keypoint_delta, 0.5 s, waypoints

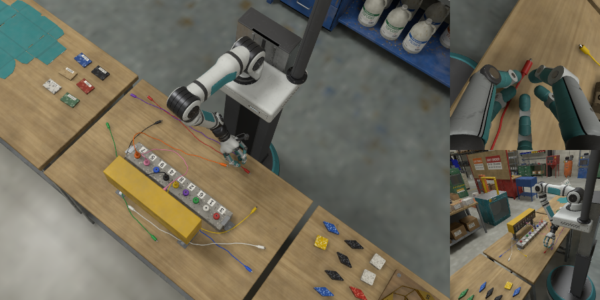R 182 1911 840, 53 72 -45, -78 21 -58, 28, tips 0 -22 147, 21 -7 147, 13 18 147, -13 17 146, -21 -7 147. Base. Camera 1965, 5 90 42, 100 -6 0

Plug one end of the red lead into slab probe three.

R525521478503499501495501497t500500500i500500500m500501500r500500500l500500500 B500500500
